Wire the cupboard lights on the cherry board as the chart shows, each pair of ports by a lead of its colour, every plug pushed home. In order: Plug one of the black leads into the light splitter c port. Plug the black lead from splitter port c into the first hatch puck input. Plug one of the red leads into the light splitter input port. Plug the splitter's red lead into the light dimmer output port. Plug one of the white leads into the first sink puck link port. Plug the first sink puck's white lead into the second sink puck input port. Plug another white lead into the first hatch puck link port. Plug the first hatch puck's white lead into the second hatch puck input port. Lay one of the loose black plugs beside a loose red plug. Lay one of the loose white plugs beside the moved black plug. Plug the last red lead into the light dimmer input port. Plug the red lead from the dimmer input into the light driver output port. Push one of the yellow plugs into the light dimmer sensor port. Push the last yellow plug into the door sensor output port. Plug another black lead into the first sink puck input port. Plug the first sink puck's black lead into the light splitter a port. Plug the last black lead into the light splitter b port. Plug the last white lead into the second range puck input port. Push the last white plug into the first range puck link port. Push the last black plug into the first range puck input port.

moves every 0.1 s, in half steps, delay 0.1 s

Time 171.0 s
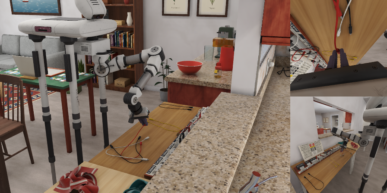C519 R501685657534586538407525526010e517586703

R604474578463468488500
R606478579463468488500
R608482577461468488500
R606486577461468490500e433504636
R608488577461468490500e432512617
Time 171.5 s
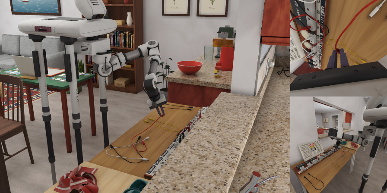C519 R528679676533593517407535488011e509585748

R608492577463468490500e434524603
R610496577461468488500e438536590
R610500577461468488500e444544575
R610502577461468488500e450552563
R610510575461468490500e463562547
